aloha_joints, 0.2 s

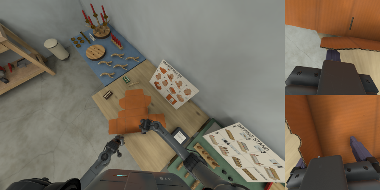R joints 1 10 -47 79 -34 -61 -20, 258 8 17, -3 18 -98, 99 17 0, 93. L joints -41 20 -24 105 6 -48 35, 151 187 28, 20 -6 -98, 16 -98 10, 0. Torso joints 639. Base. Camera 216 3 966, 36 2 -93, 6 -100 0
[-0.710, 0.352, -0.418, 1.830, 0.112, -0.839, 0.618, 0.00, 0.019, 0.175, -0.825, 1.372, -0.595, -1.067, -0.351, 0.98, 0.639, 0.000, 0.000, 0.000]

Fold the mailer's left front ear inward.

[-0.673, 0.356, -0.290, 1.821, -0.150, -0.851, 0.750, 0.00, 0.027, 0.150, -0.796, 1.323, -0.631, -1.063, -0.355, 0.99, 0.637, 0.000, 0.000, 0.000]
